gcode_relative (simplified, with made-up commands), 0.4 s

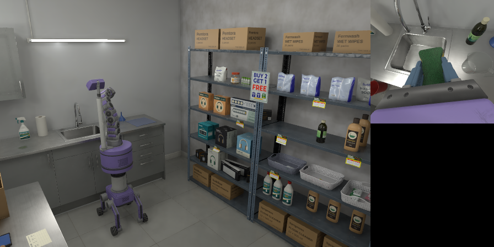R 573 -90 1259, 67 26 -69, 36 -93 0, 46. Base. Camera -2584 1013 2003, 76 -58 -30, -60 -80 0

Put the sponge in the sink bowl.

G91 G1 X11.6 Y4.2 Z-65.8 A0.0 B-0.2 C3.4 S44.8
